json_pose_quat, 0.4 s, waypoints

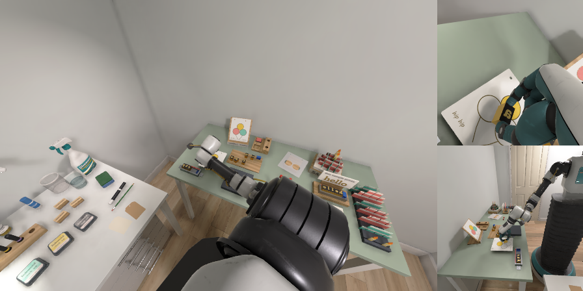R 449 -488 878, 0 1 -100, 65 -76 0, 12, tips 15 29 124, 15 67 125, 7 44 64, -10 41 57, -22 41 52. Base. Head -51 44. Camera 44 -70 1531, 45 -56 -70, -78 -63 0
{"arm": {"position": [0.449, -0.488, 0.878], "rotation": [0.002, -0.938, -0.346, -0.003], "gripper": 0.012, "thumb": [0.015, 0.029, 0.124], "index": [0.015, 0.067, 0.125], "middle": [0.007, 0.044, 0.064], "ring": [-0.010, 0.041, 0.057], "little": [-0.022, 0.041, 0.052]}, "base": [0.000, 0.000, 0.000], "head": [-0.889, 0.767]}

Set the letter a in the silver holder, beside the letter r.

{"arm": {"position": [0.494, -0.387, 0.878], "rotation": [0.000, -0.988, -0.153, 0.001], "gripper": 0.000, "thumb": [0.016, 0.040, 0.121], "index": [0.016, 0.057, 0.122], "middle": [0.007, 0.044, 0.063], "little": [-0.022, 0.042, 0.051]}, "head": [-0.888, 0.767]}
